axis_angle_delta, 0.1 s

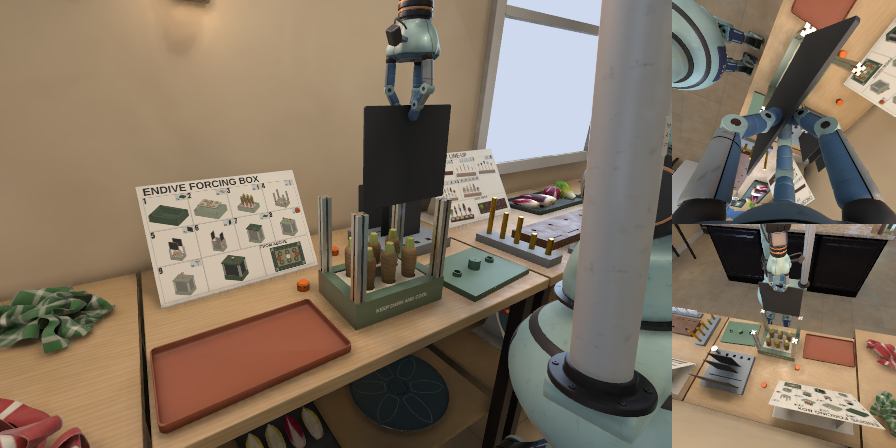R 298 119 437, -1 0 -100, 100 -7 -1, 0, tips 0 -10 146, 5 4 146, -5 4 146. Base. Camera -180 585 449, 80 -50 -34, -54 -84 0

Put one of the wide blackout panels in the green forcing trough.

position: 0.1 -0.2 -0.3; rotation: 1.00 -0.04 -0.03 0.6; gripper: 1.9; thumb: 0.0 1.9 -1.1; index: -2.5 -1.5 -2.1; middle: 2.3 -1.5 -2.0
base: 0.0 0.0 0.0
